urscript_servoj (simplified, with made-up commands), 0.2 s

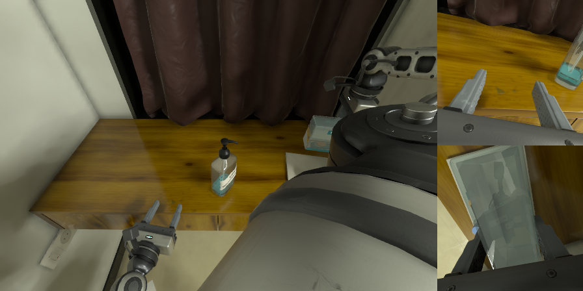R joints 74 125 -95 91 -81 72 112, 109 -655 960, 0 0 -100, 52 -85 0, 58. L joints 35 14 -95 80 98 24 124, 383 -150 812, 52 -84 -17, -85 -53 0, 62. Torso joints 462. Base. Head -48 45. Camera 95 -61 1337, 47 -52 -71, -74 -67 0
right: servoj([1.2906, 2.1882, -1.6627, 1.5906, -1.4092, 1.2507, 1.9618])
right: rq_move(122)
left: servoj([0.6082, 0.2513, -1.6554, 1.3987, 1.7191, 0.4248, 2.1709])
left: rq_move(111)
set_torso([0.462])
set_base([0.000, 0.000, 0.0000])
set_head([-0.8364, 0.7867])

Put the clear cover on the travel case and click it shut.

right: servoj([1.3078, 2.3433, -1.6642, 1.7170, -1.4250, 1.2681, 1.9276])
right: rq_move(145)
left: servoj([0.6080, 0.2501, -1.6564, 1.3945, 1.7135, 0.4251, 2.1775])
set_torso([0.463])
